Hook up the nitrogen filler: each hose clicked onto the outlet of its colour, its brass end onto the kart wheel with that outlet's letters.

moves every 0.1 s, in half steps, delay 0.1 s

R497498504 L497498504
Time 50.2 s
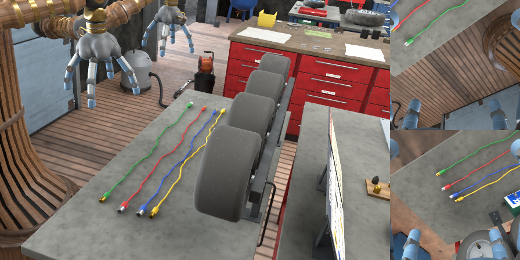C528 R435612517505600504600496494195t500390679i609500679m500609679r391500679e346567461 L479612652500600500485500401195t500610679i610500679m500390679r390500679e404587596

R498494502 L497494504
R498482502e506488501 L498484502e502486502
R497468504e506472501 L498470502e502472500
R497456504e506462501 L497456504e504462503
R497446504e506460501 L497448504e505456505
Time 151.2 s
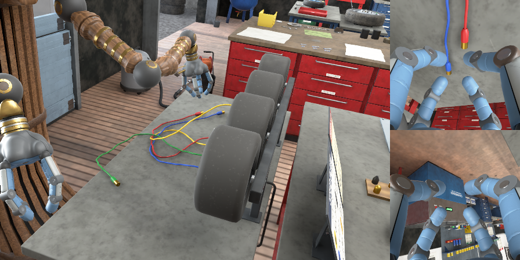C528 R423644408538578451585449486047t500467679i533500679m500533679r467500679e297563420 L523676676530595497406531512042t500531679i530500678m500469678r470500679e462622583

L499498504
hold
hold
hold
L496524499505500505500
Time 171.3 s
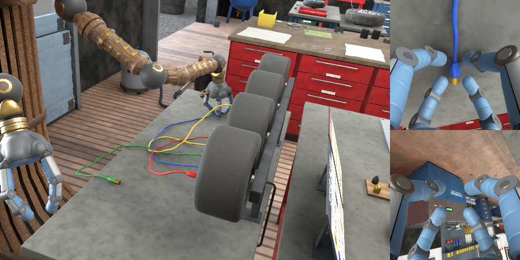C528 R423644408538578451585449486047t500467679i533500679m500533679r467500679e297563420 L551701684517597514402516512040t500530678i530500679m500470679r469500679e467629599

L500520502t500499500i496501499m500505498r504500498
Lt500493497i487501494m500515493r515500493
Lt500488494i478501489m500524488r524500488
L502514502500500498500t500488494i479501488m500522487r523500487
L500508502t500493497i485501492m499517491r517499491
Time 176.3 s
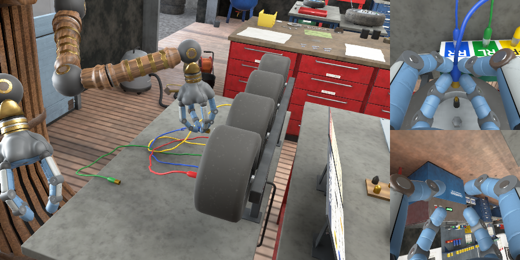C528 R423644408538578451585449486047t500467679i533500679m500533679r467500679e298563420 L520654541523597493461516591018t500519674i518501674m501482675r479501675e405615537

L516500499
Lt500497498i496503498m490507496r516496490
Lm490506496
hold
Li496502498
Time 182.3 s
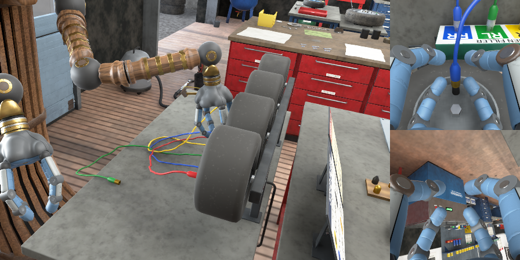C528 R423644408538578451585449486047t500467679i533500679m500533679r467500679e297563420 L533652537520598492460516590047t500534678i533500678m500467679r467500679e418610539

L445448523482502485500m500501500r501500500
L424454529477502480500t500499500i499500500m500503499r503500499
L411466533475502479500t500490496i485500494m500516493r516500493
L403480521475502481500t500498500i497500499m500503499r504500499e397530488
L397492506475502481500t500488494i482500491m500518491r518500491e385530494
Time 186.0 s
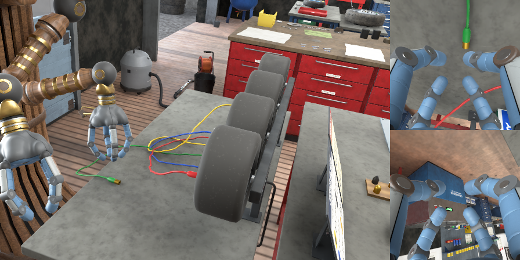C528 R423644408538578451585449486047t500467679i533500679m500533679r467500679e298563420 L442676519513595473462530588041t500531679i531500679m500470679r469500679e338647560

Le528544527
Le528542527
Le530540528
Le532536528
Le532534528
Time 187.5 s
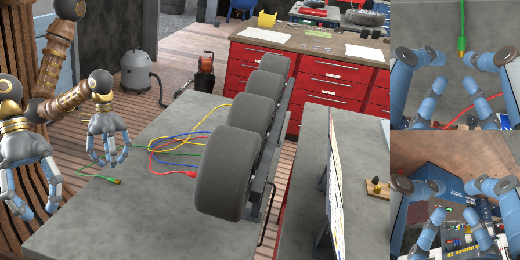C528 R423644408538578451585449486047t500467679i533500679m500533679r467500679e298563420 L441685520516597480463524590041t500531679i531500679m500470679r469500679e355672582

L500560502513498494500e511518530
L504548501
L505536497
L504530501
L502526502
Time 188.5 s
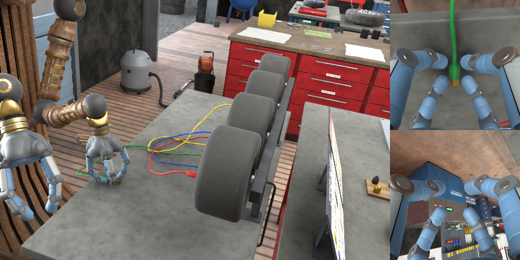C528 R423644408538578451585449486047t500467679i533500679m500533679r467500679e298563420 L441702520520598492463516592030t500524675i525499676m500475677r474500678e358677592

Lt500493497i485500492m499517491r517499491
Lt500493497i485502492m498517490r515496491
Li486504492m496515491r514494492
Lr514493492
hold
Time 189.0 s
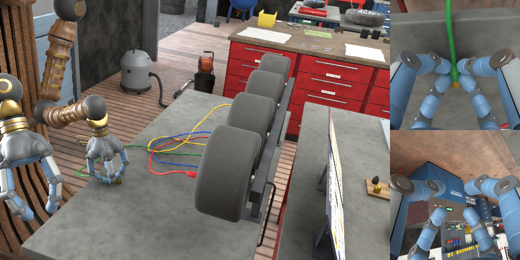C528 R423644408538578451585449486047t500467679i533500679m500533679r467500679e298563420 L441703520521597491463516592016t500518673i519498673m503482674r483504673e358677592

hold
L500488500i486505492m495515491r514492492
L500466502
L501440504499500496500t500495497i489506494m494512493r510491494e493484470
L503420509497500491500t500498499i493506497m494507496r506490496e492482466
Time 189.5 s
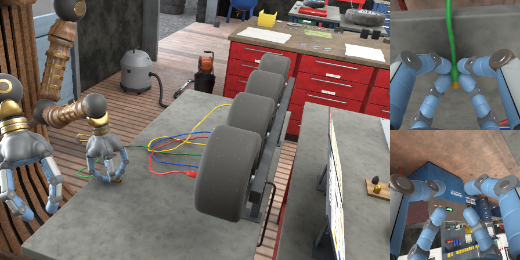C528 R423644408538578451585449486047t500467679i533500679m500533679r467500679e298563420 L442698520521597491463517592017t500518674i519498673m503482674r483504674e358676589

L509406518498500489500i492506496m494509496r507490496e498482465
L518400526498500487500t500495497i489506494m493511494r510490494e502480464
L525400531496500487500t500493496i488504493m493515492r514491492e509480463
L530404538496500487500t500492495i487503492m493516490r515492490e511478461
L537408545498500487500e508474455
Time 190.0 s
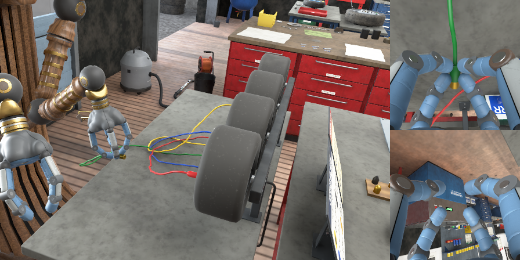C528 R423644408538578451585449486047t500467679i533500679m500533679r467500679e298563420 L447673526531594488466523591017t500518674i518500673m503481675r482502674e359671580

L542412550498498487500m492516490r515491491e505466450
L546420559496498487500e509468451
L549428566496500487500e514468454
L552438572498500489500i488504493e506458446
L555446579498498489500m491516490e495442436
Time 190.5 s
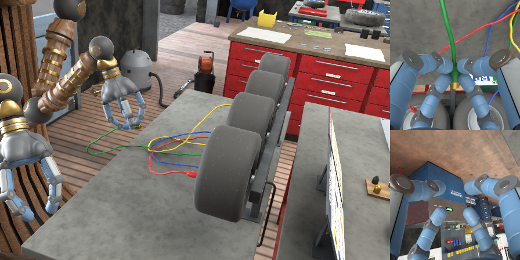C528 R423644408538578451585449486047t500467679i533500679m500533679r467500679e298563420 L458652539540590485468529590017t500518673i517500673m502481675r482502674e361664569

L554458585498498489500r516490490e492436433
L555468589500498490500e498430431
L555476593500498490500e508424430
L554484595499500492500i489504493m490517489e522418431
L554492597501500492500e538412436
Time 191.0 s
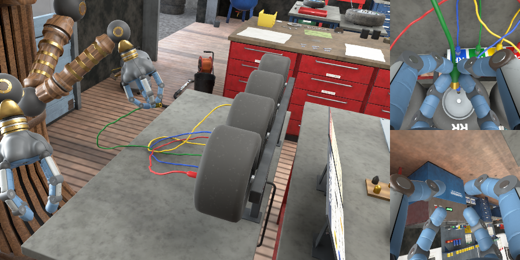C528 R423644408538578451585449486047t500467679i533500679m500533679r467500679e298563420 L473641561548586482471534589017t500518673i517500673m502481675r482502674e362645551

L554496597501498494500i489504494r516489490e555412441
L554498597501498496500e580436459
L554498597501498496500e599442471
L556498597t501493496e609448483
L554496597t501493496m489517489r517489489e617438490
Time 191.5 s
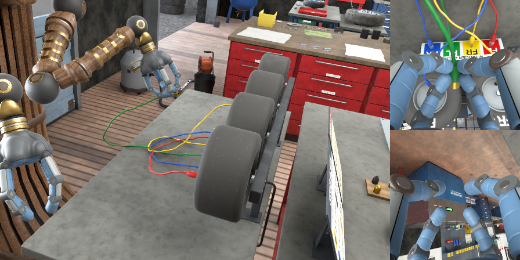C528 R423644408538578451585449486047t500467679i533500679m500533679r467500679e298563420 L489640587551584482473536589017t500518673i517500673m502481675r481502675e383624537

L554496597t501493496i490504494e621424495
L552498597502500500500t501493496e622430510
L552496597502500502500t501493496m489518488r517488489e624432522
L554496597501498504500e620434532
L554496595503498505500t501494496m488518488e613464551
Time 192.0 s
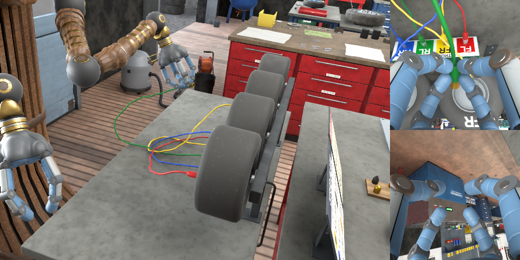C528 R423644408538578451585449486047t500467679i533500679m500533679r467500679e298563420 L505640615550585482472536589017t500518673i517500673m502481675r481502675e426601541

L554496595503500507500t501494496e606464553
L554498597503500507500t501494496e602446557
L554498595503498507500e594460567
L555498593503498507500t501494497i491504495e583486572
L559502592505500509500t501494497m487518488e577498579
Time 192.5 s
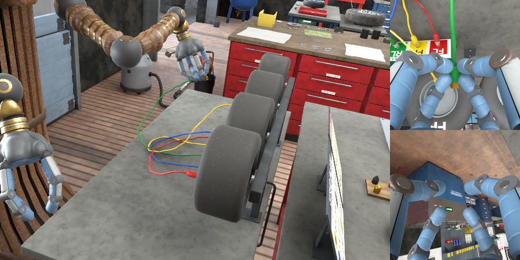C528 R423644408538578451585449486047t500467679i533500679m500533679r467500679e297563420 L521639641544589484470531590017t500518673i517500673m502481675r481502675e455591560

L561506590505500509500t501494497e571502582
L566510587505500509500t501494496i491505495r518487488e561504578
L569518581505500509500t501494496e555502579
L574524572503498509500t501494496m487519487
L581532561503498509500t501494496
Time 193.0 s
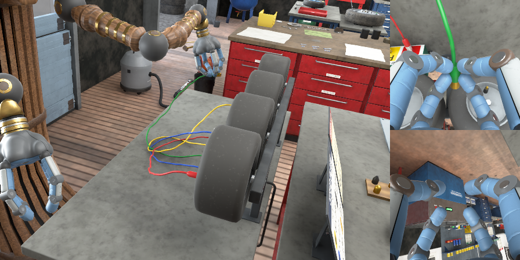C528 R423644408538578451585449486047t500467679i533500679m500533679r467500679e297563420 L537642662535593486468526591017t500518673i517500673m502481675r481502675e470591579

L585538550505500509500t501494496m486519487r518486488
L586538532505500509500t501494496i492505495e527510564
L585532515505500509500t501494497r517486489e523500555
L575522501503500507500t501494497m486518488
L562516493503498505500t501494497i492505496
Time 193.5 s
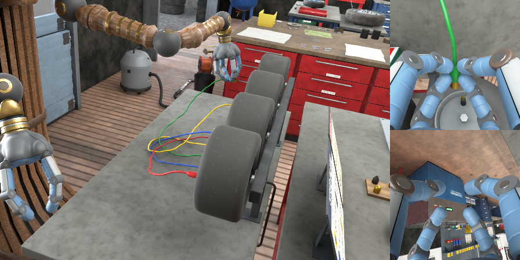C528 R423644408538578451585449486047t500467679i533500679m500533679r467500679e297563420 L562652674523597489466519592017t500518673i517500673m502481675r481502675e481593602

L549508488t501494497r518486488
L535504488500500498500t501494497m486519487
L518502491t501494497
Lt501496497i495504497m487516489r515487490
Lt501499499i499504499m489511493r510488493
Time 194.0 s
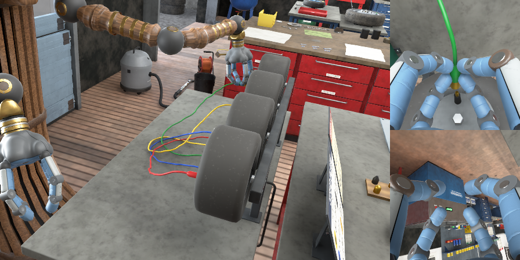C528 R423644408538578451585449486047t500467679i533500679m500533679r467500679e297563420 L572654672522597490465517592017t500518674i517500673m501481675r481502675e482593606

Lt501499499r511488493
hold
Li500500501m491513492r513490492
Li500499500
L504500499500498500500
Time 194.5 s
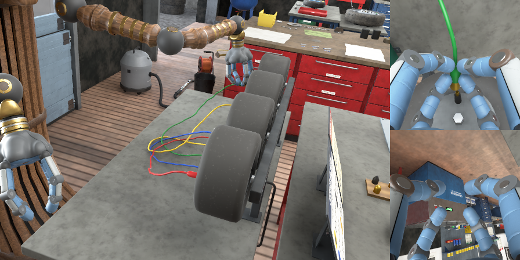C528 R423644408538578451585449486047t500467679i533500679m500533679r467500679e297563420 L571654672522597490465517592018t500518673i517503673m500480675r480501675e482593605

L517502495502492502500i494498496m500510494r511499494
L524502492503490505500
L519500495502494502500t500499499m499512493r512499493e504492511
L514498499t500499500i496499498m497508496r509497495
L511498498i498499499m496507496
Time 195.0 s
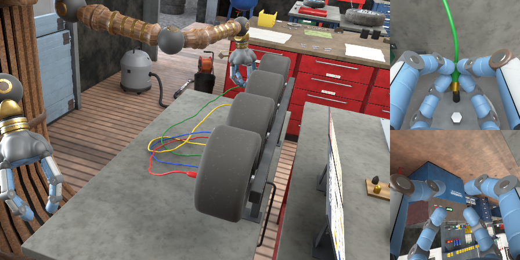C528 R423644408538578451585449486047t500467679i533500679m500533679r467500679e297563420 L576655670521598493460515590014t500517672i514501671m504483673r482504674e483592607

L507500497t500499500i496499498m496509495r510496494
Lt500497498i495499497m496512493r513496492
Lt500495497i493500496m496514492r515496491
hold
Lt500498499
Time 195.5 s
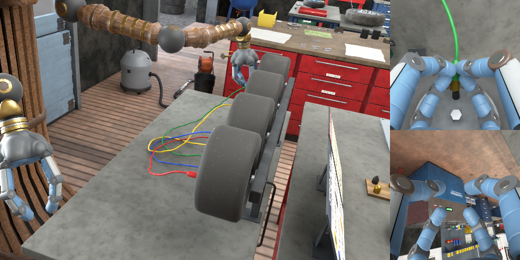C528 R423644408538578451585449486047t500467679i533500679m500533679r467500679e297563420 L578655669521598493460515590009t500514671i510501669m505485673r483505674e483592608

L500498502t500493495i487499491m495520486r523495484
L504498501t500494496i490499493m495518487r520495486
L508498501i490499493m495518487r521494486
L508498499
L508498499
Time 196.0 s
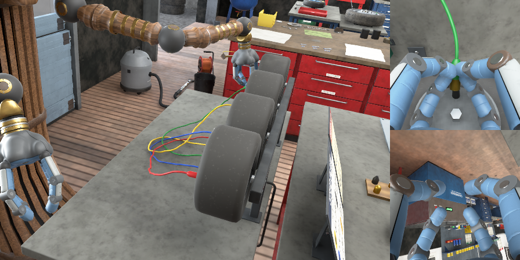C528 R423644408538578451585449486047t500467679i533500679m500533679r467500679e297563420 L579655669521598493460515590007t500512670i509500668m506486672r484506673e484591608

L510500500t500492495i486499491m494522484r524494483
L510500500t500490493i483500487m494526480r528494479
L510500500t500487491i479500484m493529477r531493475
L508500499m493529477
L508500499
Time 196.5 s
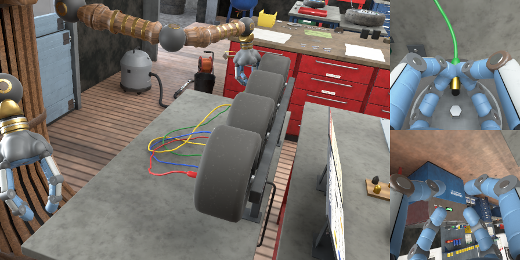C528 R423644408538578451585449486047t500467679i533500679m500533679r467500679e297563420 L581655669520598493460515590005t500512670i509501668m507487672r485508673e484591611

L506502499t500489492i481499486m493527479r529492477
L506502499500500500500t500494495i488498491m492519485r522492483
Lt500499499i495497497m492512492r515492490
Lt500505502i502497502m492504497r507492496
Lt500510505i510497506m491496502r499492501
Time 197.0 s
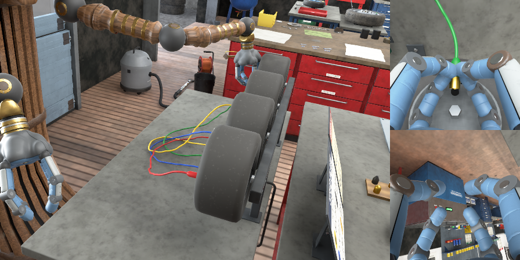C528 R423644408538578451585449486047t500467679i533500679m500533679r467500679e297563420 L581655669520598493459515590006t500513670i510502668m508487671r485508672e484591611

L493500503t500514507i518498509m491488505r490492504
L483500505t500512506i517498508m491487506r489492505
L470500509t500501500i501499500m493499500r500493499
L459500515t500487493i483500490m497516491r517496490e494502479
L461498515t500483491i476500486m499524486r525499485e495502483
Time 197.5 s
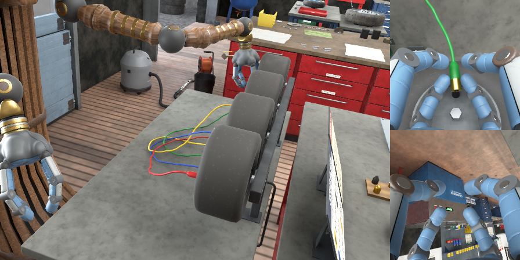C528 R423644408538578451585449486047t500467679i533500679m500533679r467500679e297563420 L577655670521598493460515590027t500525676i523499675m500479675r479500675e483592607

L467498512t500488494i483500491m500517490r517500490
L480500511t500495498i492500496m500509495r508499495
Lt500512508i516499511m500486510r486499510
Lt500510508i514499511m500487510r487499510
L498500502i511499509m500490508
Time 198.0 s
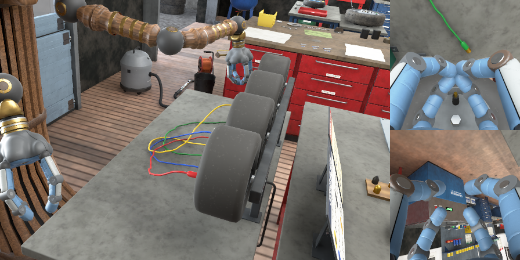C528 R423644408538578451585449486047t500467679i533500679m500533679r467500679e297563420 L572655672521598493460515590015t500519675i516500673m500485674r486501673e482593605

Lt500500502i501500503m500499503r498500503
Lt500507500i508500500m500490500r490500501
L500500502t500510500i511500500m500487500r487500500
Li511500500r488500500
Li506500500m500494500r494499500
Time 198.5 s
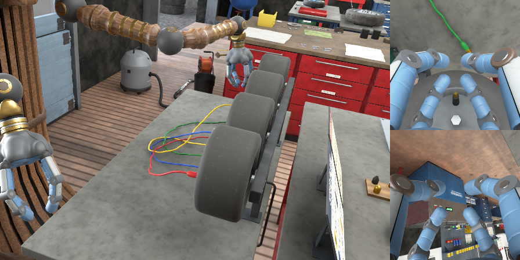C528 R423644408538578451585449486047t500467679i533500679m500533679r467500679e297563420 L571655672520598493460515590037t500529679i528500679m500472679r472501679e482593605

hold
hold
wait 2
L486514500498502500500
L472532497496504497500
L461552491495508493500
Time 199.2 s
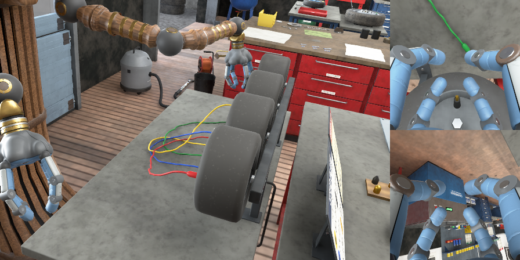C528 R423644408538578451585449486047t500467679i533500679m500533679r467500679e297563420 L570657671521598492461516590047t500534679i533500679m500467679r467500679e482594604

L458564484492514488500e483534471
L464576475490520486500
L475582467489522482500
L494584456489524482500e480546484
L510580453491522482500e485540493
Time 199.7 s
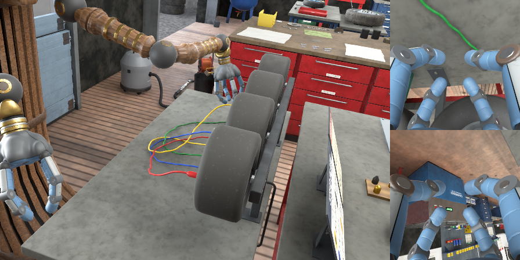C528 R423644408538578451585449486047t500467679i533500679m500533679r467500679e297563420 L562679662532592478481529594048t500534679i534500679m500467679r467500679e476607596

L520572455493516484500e488536498
L521568463496510489500e491530503
L521556473497506493500
L518548481
L514538488
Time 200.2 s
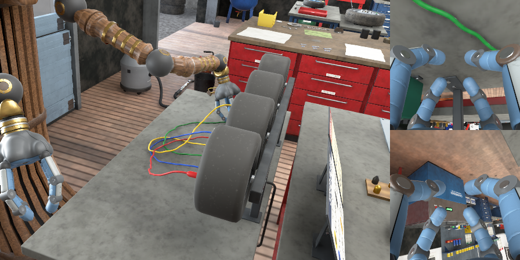C528 R423644408538578451585449486047t500467679i533500679m500533679r467500679e297563420 L568696652537588471493534594048t500534679i534500679m500467679r467500679e473615597

L512526492
L504514499
hold
hold
L488502512t500502501
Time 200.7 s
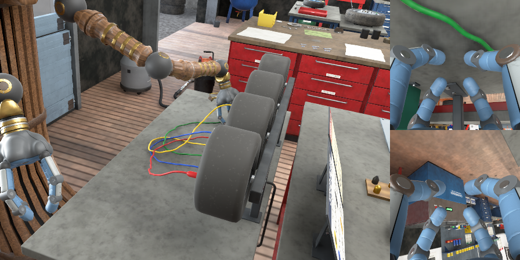C528 R423644408538578451585449486047t500467679i533500679m500533679r467500679e297563420 L570700651538588471493533594046t500532678i534500679m500467679r467500679e473617597

L476502522
L463500534e501502504
L456500543e503502509
L453500546t500504502e500508510
L453502546e502510513
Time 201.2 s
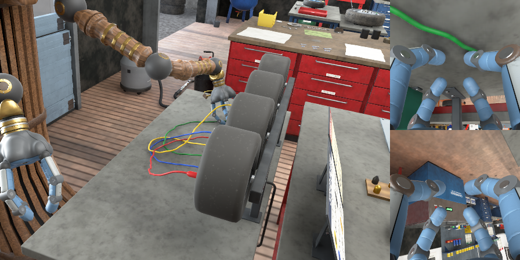C528 R423644408538578451585449486047t500467679i533500679m500533679r467500679e297563420 L560700660538588471493533594046t500532678i533500679m500467679r467500679e472618598

L453502548e501510514
L451502548e501512516
L451502548t500504501e501512518
L451502548e503512519
L451502548t500505501e502512521
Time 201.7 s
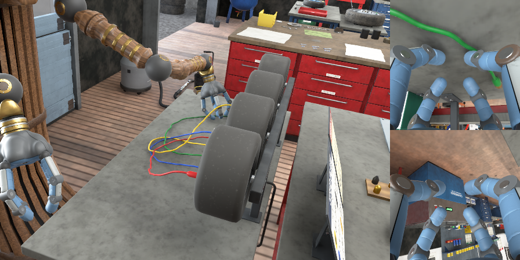C528 R423644408538578451585449486047t500467679i533500679m500533679r467500679e297563420 L548700672538588472493533594047t500533678i533500679m500467679r467500679e473621602

L451502546e502510521
L453502545t500505502e502510523
L458504541e502510521
L465504536
L473500528
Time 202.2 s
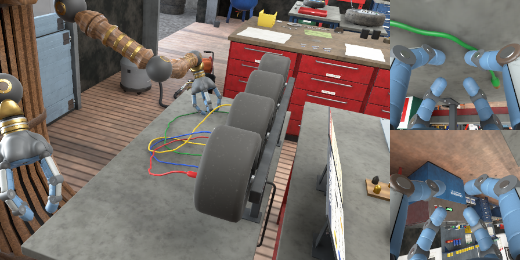C528 R423644408538578451585449486047t500467679i533500679m500533679r467500679e297563420 L538700682538588472493533594047t500533678i533500679m500467679r467500679e473623606

L484482520
L496462513500498502500t500504502
L509450516499486508500t500499500e516466503
L519452520498474512500t500497499e522454504
L525460521498468514500
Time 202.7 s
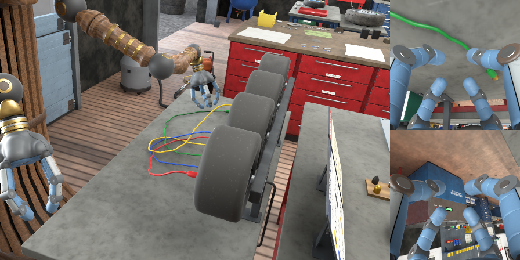C528 R423644408538578451585449486047t500467679i533500679m500533679r467500679e297563420 L537691687536590475482534592050t500536680i533500679m500467679r467500679e476618608

L527470521498466514500t500495499i498500500m500502500r502500500
L528474523498466512500t500495499i496500499m500504499r504500499
L526478523498466512500t500490496i488500495m500512495r513500495
L527480521498466512500t500498499i498500499m500502499r502500499e511470506
L527484519500466510500t500493497i491500496m500509496r509500496e511472506
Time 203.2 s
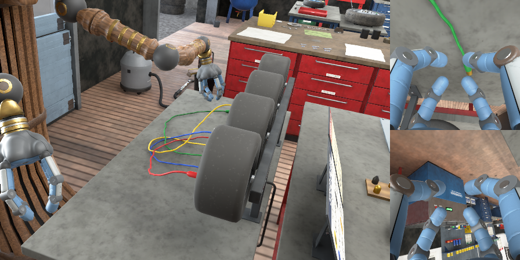C528 R423644408538578451585449486047t500467679i533500679m500533679r467500679e297563420 L545684693532593484449531580033t500527677i526500676m500474676r475500676e480609610

L527484519501464508500t500504502i505500503m500495503r495500503e509476506
L525484521501464508500t500499500i498500500m500502500r503500500
L527484521501464508500t500505502i506500503m500494503r494500503
L529488521501464508500
L529488519501464506500
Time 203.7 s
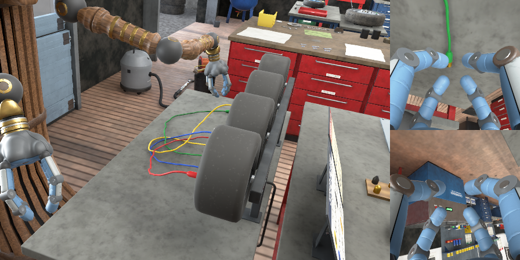C528 R423644408538578451585449486047t500467679i533500679m500533679r467500679e297563420 L552680698527596494423526558039t500530678i529500678m500471678r472500678e482604613

L531486522501464504500e508480514
L532486524501464504500
L534486524501464504500
L531490522502470502500
L525490521502478500500
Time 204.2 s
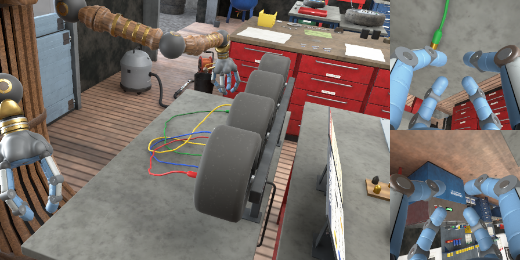C528 R423644408538578451585449486047t500467679i533500679m500533679r467500679e297563420 L561677704523597503407521530041t500531678i530500678m500470678r470500679e484600618

L514494513502488500500
hold
hold
hold
hold
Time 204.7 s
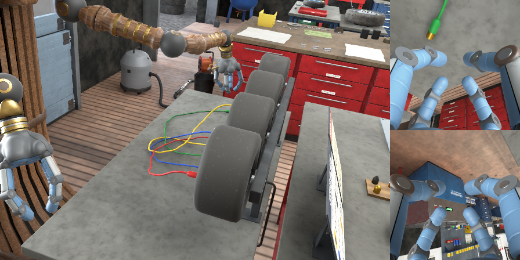C528 R423644408538578451585449486047t500467679i533500679m500533679r467500679e297563420 L563676706523597505405521525041t500531678i530500678m500470678r470500679e484600619

hold
L499498484500502500500
L502498468500506500500
L501498470504516501500
L499500482510528502500e495506481
L500500486512532502500
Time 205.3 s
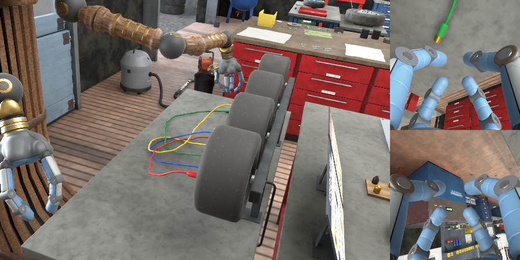C528 R423644408538578451585449486047t500467679i533500679m500533679r467500679e297563420 L564676700523597506408520534041t500531678i530500678m500470678r470500679e483601614

L500500488510532502500
L500500490509534504500
L500500490509534504500
L500498486510532502500
L499500484510528502500e493508482
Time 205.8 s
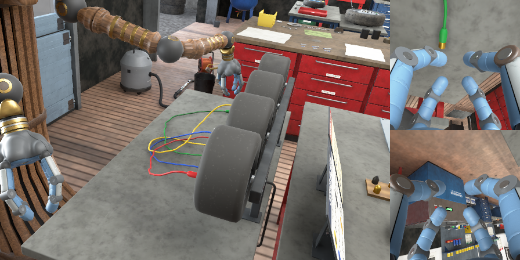C528 R423644408538578451585449486047t500467679i533500679m500533679r467500679e297563420 L564676697522597508421513560041t500531678i530500678m500470678r470500679e482604611

L500498478506518501500
L502498476
L501500484
hold
hold
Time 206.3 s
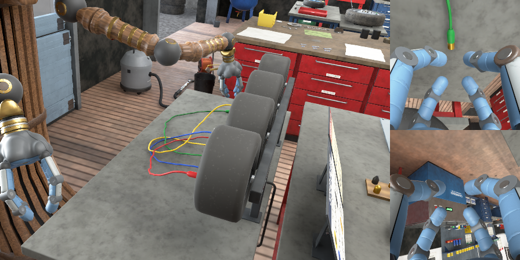C528 R423644408538578451585449486047t500467679i533500679m500533679r467500679e297563420 L565676691523597510431509571041t500531678i530500678m500470678r470500679e480605606

hold
L495524503496500501500
L491550505494500501500
L490568508490500500500e499526526
L491576506488500500500e501524531
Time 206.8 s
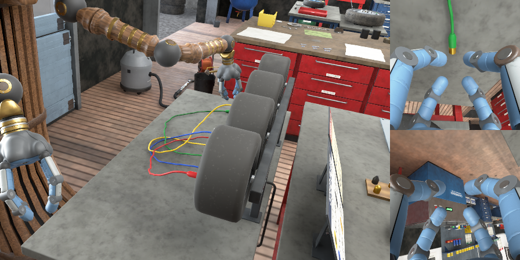C528 R423644408538578451585449486047t500467679i533500679m500533679r467500679e297563420 L564683692522597507430511571041t500531678i530500678m500470678r470500679e480609610

L497570506490500500500e499524530
L501560504494500499500e499524528
L506546501e498518520
L504534501498500500500
L502526500
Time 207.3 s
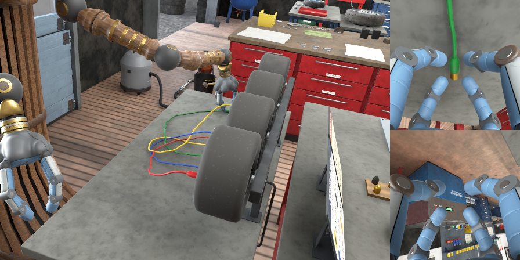C528 R423644408538578451585449486047t500467679i533500679m500533679r467500679e297563420 L564700692522598500430516570041t500531678i530500678m500470678r470500679e480614616

L500524502
L500520500t500500501i498500500m500502500r502500500
L500518500t500499502i497501501m500504501r503500501
Lt500499502r503500500
Lt500501501i498501500m500505498r505500498
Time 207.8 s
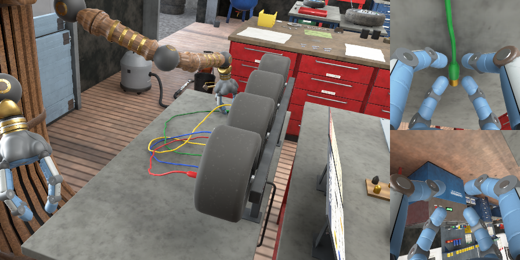C528 R423644408539578451585449486047t500467679i533500679m500533679r467500679e298563420 L564702692521598500430515570034t500526677i526499678m500472679r472500679e480615617

Lt500493497i487501494m500516492r516500492
Lt500487494i479501489m500524487r525500487
Lt500488494i480501489m500521488r522500488
Lt500492496m499518490r519499490
Lt500492496i483501490m498518489r519498489
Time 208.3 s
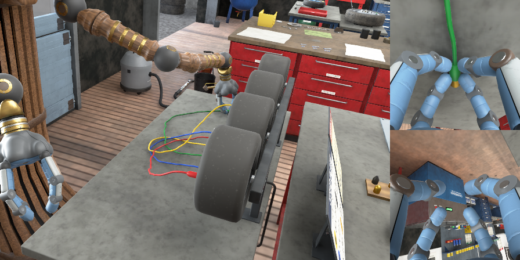C528 R423644408538578451585449486047t500467679i533500679m500533679r467500679e297563420 L564703692522598500430515570019t500519674i519499675m501480675r480501675e480615617

Lt500491495i482501489m498519488r520498488
Lr520497488
hold
hold
L500494500
L498476500
